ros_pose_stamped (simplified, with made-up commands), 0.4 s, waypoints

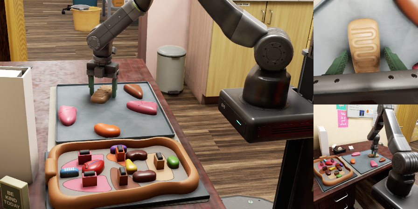R 560 -315 774, 0 -1 -100, -88 48 0, 78. Camera 750 1120 1401, -25 -87 -42, -97 25 5
pose: {position: {x: 0.5599, y: -0.3147, z: 0.7736}, orientation: {x: 0.512, y: -0.859, z: 0.002, w: 0.002}}
gripper: {position: 0.0784}

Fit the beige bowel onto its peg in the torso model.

pose: {position: {x: 0.5596, y: -0.3146, z: 0.7738}, orientation: {x: 0.512, y: -0.859, z: 0.002, w: -0.002}}
gripper: {position: 0.0197}
